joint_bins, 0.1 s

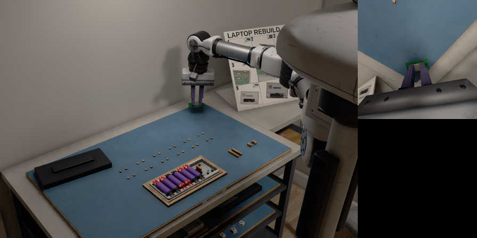R joints 39 91 -91 62 -88 90 -127, 888 -96 59, 0 0 -100, 50 86 1, 15. Torso joints 644. Camera -206 634 732, 75 -45 -50, -51 -86 1

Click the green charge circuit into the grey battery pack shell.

137 129 128 151 128 127 154 18 128
